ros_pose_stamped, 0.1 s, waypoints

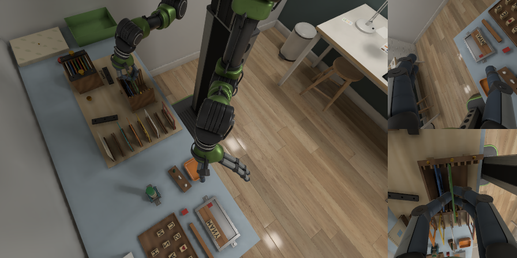R 379 -82 165, -10 -1 -99, -99 2 10, 0, tips 0 -8 145, 12 8 146, -12 8 146. L 335 535 319, -18 68 -71, 67 -45 -59, 126, tips 0 75 145, 12 -74 147, -12 -74 147. Base. Camera 521 545 917, -30 -30 -91, -83 55 9
right_pose: {position: {x: 0.3793, y: -0.0821, z: 0.1654}, orientation: {x: 0.699, y: -0.713, z: -0.034, w: 0.040}}
right_gripper: {position: 0.0000}
right_thumb: {thumb_x: 0.0000, thumb_y: -0.0078, thumb_z: 0.1450}
right_index: {index_x: 0.0115, index_y: 0.0075, index_z: 0.1462}
right_middle: {middle_x: -0.0115, middle_y: 0.0076, middle_z: 0.1463}
left_pose: {position: {x: 0.3354, y: 0.5348, z: 0.3194}, orientation: {x: -0.849, y: -0.369, z: -0.057, w: 0.374}}
left_gripper: {position: 0.1261}
left_thumb: {thumb_x: 0.0000, thumb_y: 0.0752, thumb_z: 0.1454}
left_index: {index_x: 0.0115, index_y: -0.0741, index_z: 0.1465}
left_middle: {middle_x: -0.0115, middle_y: -0.0741, middle_z: 0.1465}
base: {forward: 0.0000, left: 0.0000, turn_left: 0.000}

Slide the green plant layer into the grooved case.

right_pose: {position: {x: 0.3797, y: -0.0822, z: 0.1300}, orientation: {x: 0.699, y: -0.713, z: -0.033, w: 0.039}}
right_gripper: {position: 0.0003}
right_thumb: {thumb_x: 0.0000, thumb_y: 0.0013, thumb_z: 0.1409}
right_index: {index_x: 0.0115, index_y: -0.0003, index_z: 0.1432}
right_middle: {middle_x: -0.0115, middle_y: -0.0003, middle_z: 0.1432}
left_pose: {position: {x: 0.3358, y: 0.5355, z: 0.3185}, orientation: {x: -0.851, y: -0.366, z: -0.059, w: 0.373}}
base: {forward: -0.0001, left: -0.0002, turn_left: 0.000}
